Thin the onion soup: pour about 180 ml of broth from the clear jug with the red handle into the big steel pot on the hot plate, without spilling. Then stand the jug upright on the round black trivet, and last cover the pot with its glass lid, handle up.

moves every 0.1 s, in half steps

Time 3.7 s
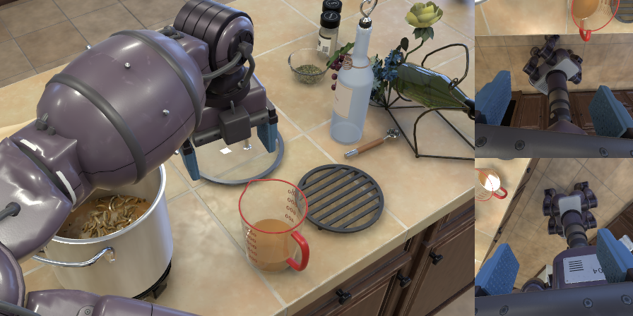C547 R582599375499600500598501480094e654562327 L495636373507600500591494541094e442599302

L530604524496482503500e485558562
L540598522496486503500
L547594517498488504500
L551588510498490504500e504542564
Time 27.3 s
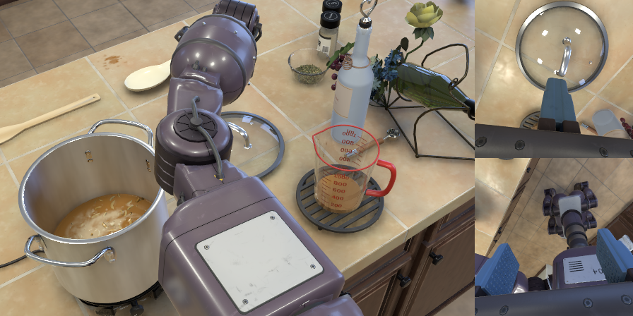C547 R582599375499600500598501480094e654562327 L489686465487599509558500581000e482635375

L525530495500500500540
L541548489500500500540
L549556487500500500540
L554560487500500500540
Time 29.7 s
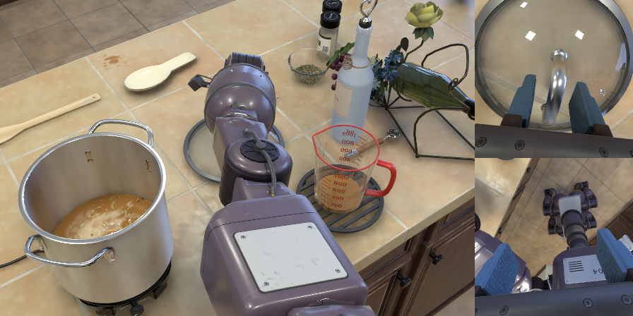C547 R582599375499600500598501480094e654562327 L493719471487599508557501582042e503656382

hold
L500500500500500500460
L500500500500500500460
L500500500500500500460
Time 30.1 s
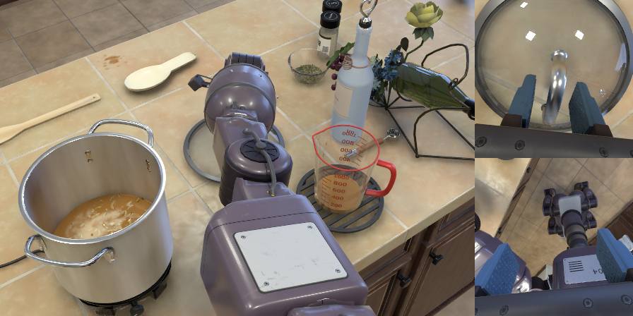C547 R582599375499600500598501480094e654562327 L493719471487599508557501582042e503656382

hold
L500500500500500500462
hold
hold
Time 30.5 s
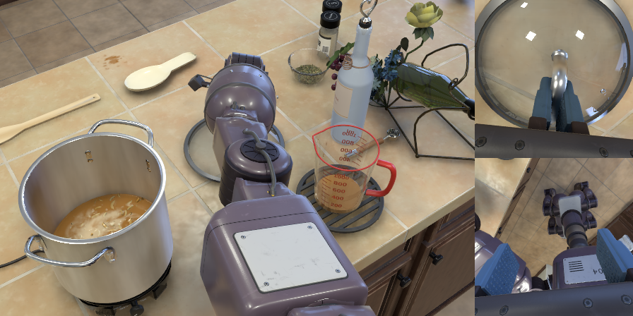C547 R582599375499600500598501480094e654562327 L493719471487599508557501582010e503656382

hold
hold
hold
hold
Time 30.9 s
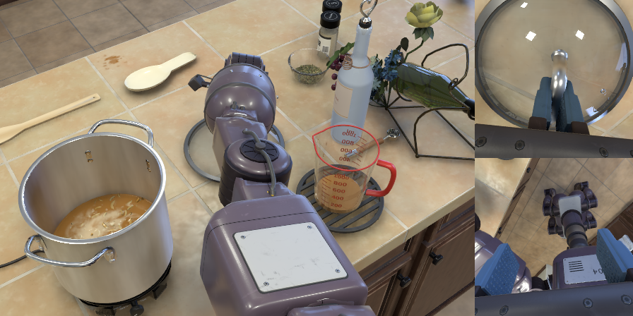C547 R582599375499600500598501480094e654562327 L493719471487599508557501582010e502656382

hold
L500476500
L500448500
L496412496
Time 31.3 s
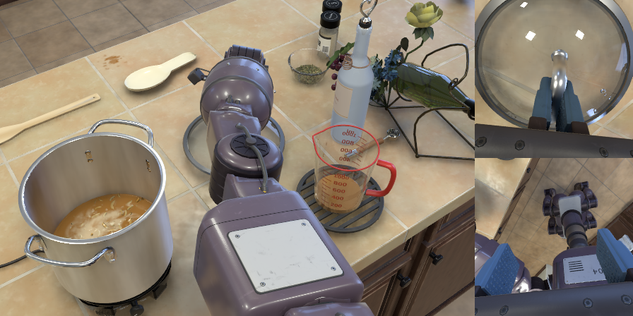C547 R582599375499600500598501480094e654562327 L493715471487599508557501582010e499653381

L495392488
R501500498 L487386482
L484388479
L481392475
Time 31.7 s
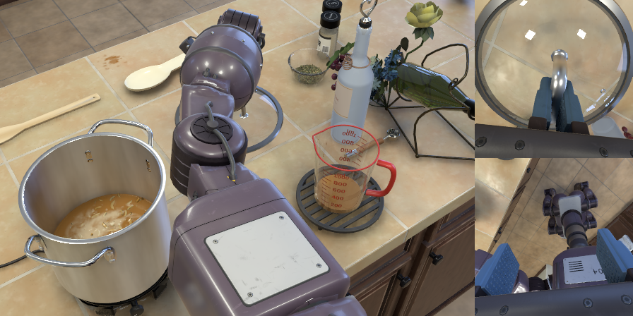C547 R582599375499600500598501480094e654562327 L490690467487599508557501582010e487640378

L481390470
L481390470
L479390470
L477394466
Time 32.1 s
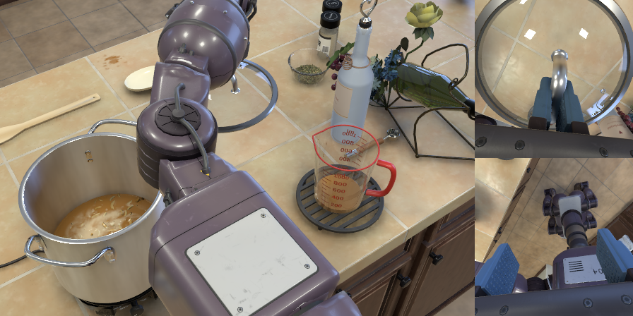C547 R582599375499600500598501480094e654562327 L486669460487599508557501582010e477628372

L471398459
L465406449
L459416439501498498500
L451430428
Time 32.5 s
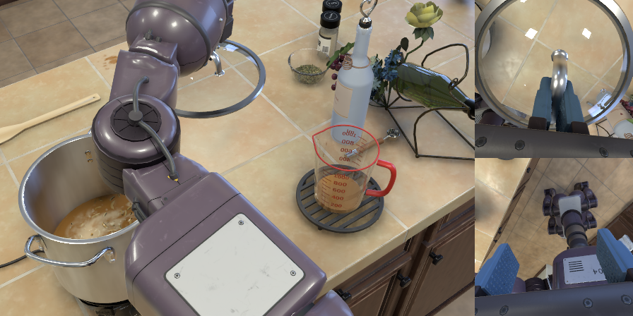C547 R582599375499600500598501480094e654562327 L480653451487599509557500582010e467619363

L444446420
L440464414
L439478411
L437490408
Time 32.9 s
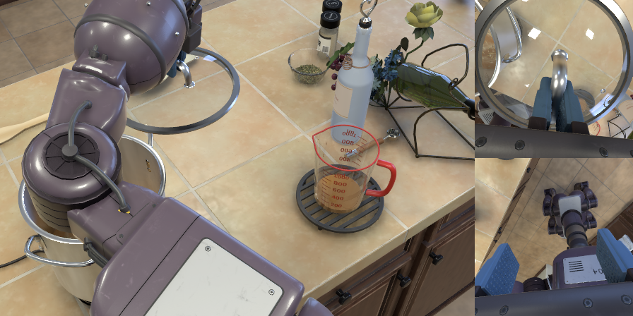C547 R582599375499600500598501480094e654562327 L467645432487599509557500582010e453615347

L437496408
L437498408
L437496408
L437498408
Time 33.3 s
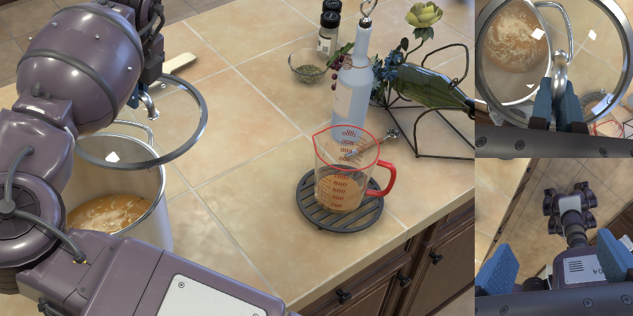C547 R582599375499600500598501480094e654562327 L453645413487599509557500582010e443612327

L438500409
L439502411
L445506417
L459514439
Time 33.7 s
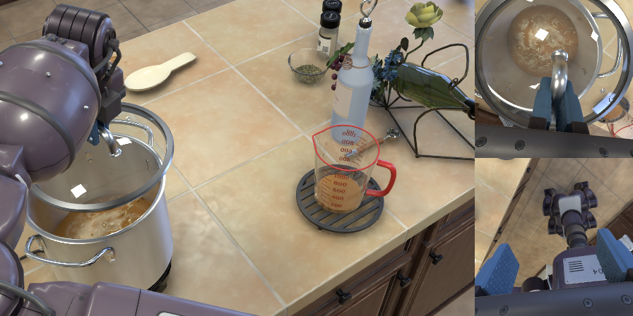C547 R582599375499600500598501480094e654562327 L442647395487599509557500582010e439607307

L476520463
L490514484
L498504495
hold
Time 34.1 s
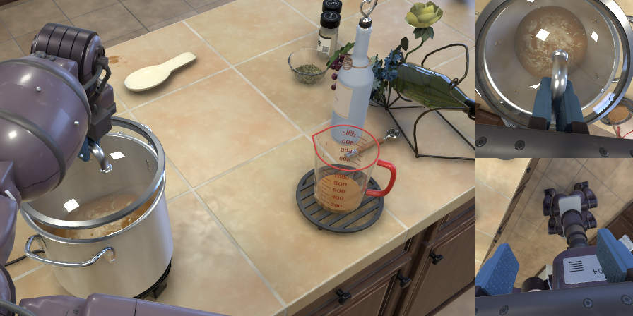C547 R582599375499600500598501480094e654562327 L440650392487599509557500582010e438606301

hold
L498510499e496508498
L496522498
L496524498
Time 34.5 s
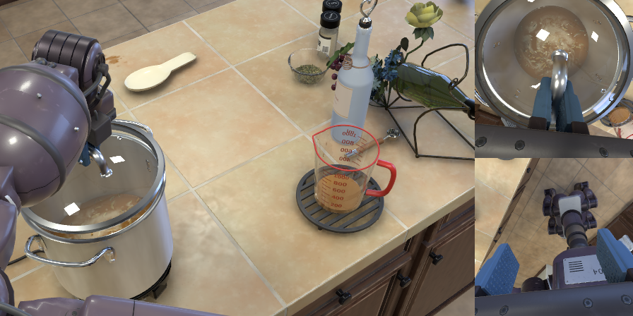C547 R582599375499600500598501480094e654562327 L439653392487599509557500582010e438607301

L497520496
L499514497
L501514498500500500532
hold
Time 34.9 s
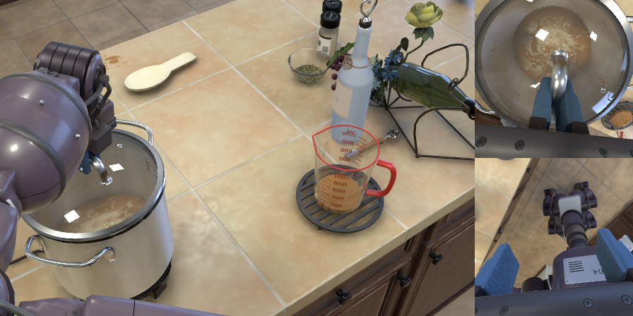C547 R582599375499600500598501480094e654562327 L439656391487599509557500582010e438607301

hold
hold
hold
hold
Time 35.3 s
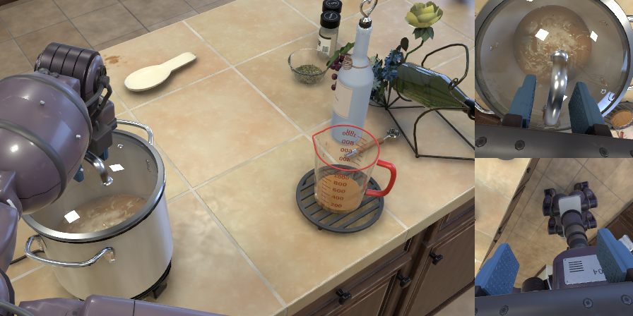C547 R582599375499600500598501480094e654562327 L439656391487599509557500582042e438607301

hold
hold
hold
L501482498500500500540
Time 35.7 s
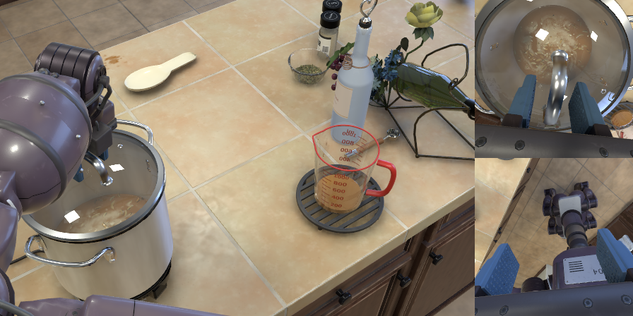C547 R582599375499600500598501480094e654562327 L439656391487599509557500582042e438607301

L506462496500500500540
L513438493500500500540
L517424488500500500540
L521420484500500500528
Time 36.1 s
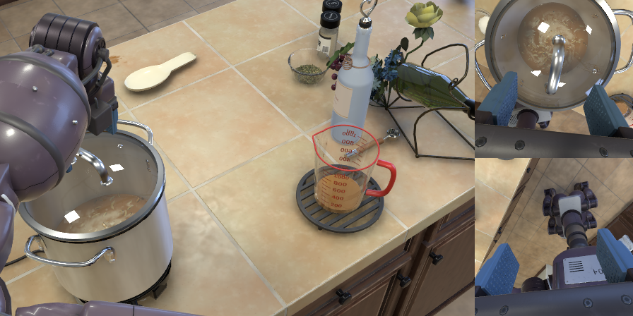C547 R582599375499600500598501480094e654562327 L441643389487599509557500582087e438606299

L524428483
L522448487
L513468491
L506486496
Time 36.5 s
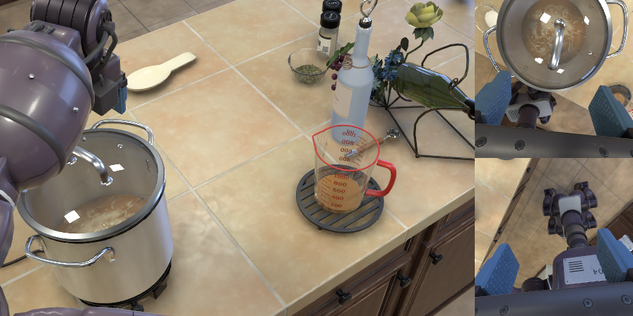C547 R582599375499600500598501480094e654562327 L445633386487599509557500582094e438606299

hold
hold
hold
L500500500
